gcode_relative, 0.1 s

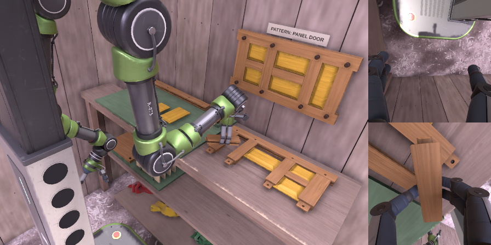R 501 -226 940, -2 -1 -100, -74 -67 2, 27, tips 0 -22 144, 12 22 146, -12 22 146. L 109 220 619, -17 0 -98, -98 0 17, 126, tips 0 75 145, 12 -74 147, -12 -74 147. Base. Camera -263 -681 1574, 63 56 -54, 69 -73 5

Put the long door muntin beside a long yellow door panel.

T1 G91 G1 X-8.8 Y-19.8 Z-0.4 A0.1 B0.0 C-6.6 S12.5
T1 M100 (index) 0.0 -1.0 0.0
T1 M100 (middle) 0.0 -1.0 0.0
